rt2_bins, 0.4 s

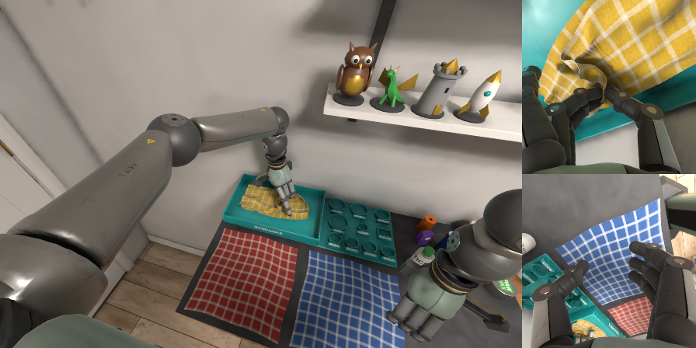R 373 -226 118, -3 0 -100, -93 37 3, 54, tips 0 -37 145, 23 35 147, 0 35 147, -23 35 147. L 672 125 28, 2 -13 -99, 68 73 -8, 0, tips 0 2 141, 23 -89 138, 0 -15 140, -23 -17 146. Base. Camera 135 24 651, 69 22 -69, 31 -95 0

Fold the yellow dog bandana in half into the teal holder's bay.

0 128 128 128 128 128 128 144 128 128 128 128 128 128 128 128 128 128 128 128 128 128 128 128 128 128 242 128 143 134 128 128 128 128 123 132 128 125 128 128 128 128
